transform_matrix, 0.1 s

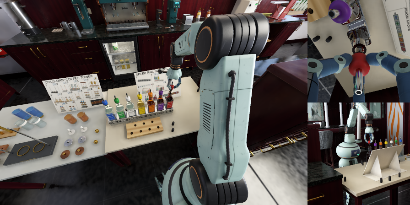R 494 -160 1054, -1 0 -100, 49 -87 -1, 24, tips 0 -19 146, 18 10 145, -17 10 146. Base. Camera 40 179 1552, 58 -26 -77, -41 -91 0
matrix: 0.873 0.487 -0.006 0.494 0.487 -0.873 0.005 -0.160 -0.003 -0.007 -1.000 1.054; gripper: 0.024; thumb: 0.000 -0.019 0.146; index: 0.018 0.010 0.145; middle: -0.017 0.010 0.146
base: 0.000 0.000 0.000

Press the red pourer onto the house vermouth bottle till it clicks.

matrix: 0.873 0.487 -0.005 0.495 0.487 -0.873 0.004 -0.158 -0.002 -0.006 -1.000 1.045; gripper: 0.009; thumb: 0.000 0.002 0.135; index: -0.008 -0.004 0.129; middle: 0.008 -0.007 0.129
